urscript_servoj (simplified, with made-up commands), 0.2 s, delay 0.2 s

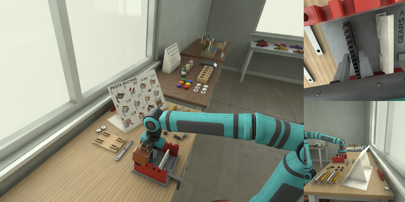R joints -2 -7 112 0 74 -89, 580 15 49, 0 0 -100, -100 -1 0, 20. Base. Camera 358 576 740, 34 -78 -53, -90 -43 6
servoj([-0.0301, -0.1160, 1.9543, -0.0015, 1.2979, -1.5456])
rq_move(208)
set_base([0.000, 0.000, 0.0000])

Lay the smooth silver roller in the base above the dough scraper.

servoj([-0.0296, -0.1199, 1.9360, -0.0013, 1.3206, -1.5461])
rq_move(209)
